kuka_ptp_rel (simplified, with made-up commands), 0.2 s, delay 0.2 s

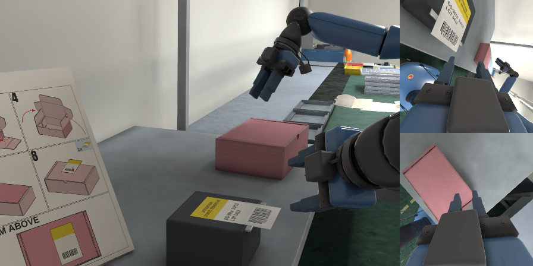R joints -1 8 95 30 -83 -60, 549 -97 145, 29 50 -82, 88 -47 3, 28. L joints 78 1 86 55 -112 -30, 304 438 118, 66 -56 -50, 24 -48 85, 54. Torso joints 806. Base. Camera 158 1086 358, 41 -87 -25, -90 -43 2

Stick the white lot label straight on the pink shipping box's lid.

R: PTP_REL {A1 0.79, A2 -1.13, A3 1.40, A4 0.38, A5 0.23, A6 0.89}
R: GRIP(22.3)
L: PTP_REL {A1 2.17, A2 5.92, A3 -13.09, A4 2.30, A5 -0.53, A6 1.93}
L: GRIP(47.6)
